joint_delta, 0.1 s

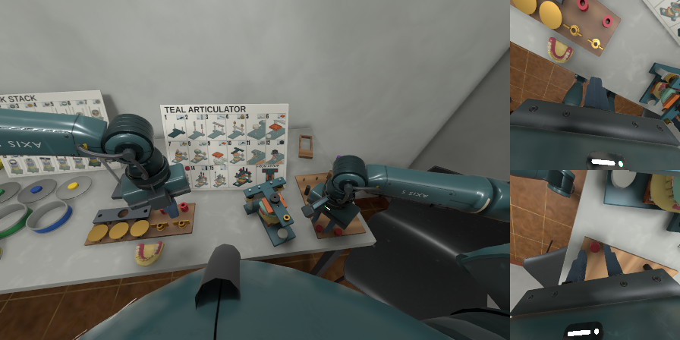R joints 55 62 -77 125 -114 84 119, 339 -236 46, 0 0 -100, 83 56 0, 32. L joints 111 41 -117 123 -84 71 -87, 365 147 152, -1 0 -100, 27 -96 0, 0. Torso joints 406. Base. Head -8 46. Camera 109 -11 534, 69 -10 -72, -14 -99 0

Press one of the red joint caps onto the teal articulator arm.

R496499498497495496499500 B500500500
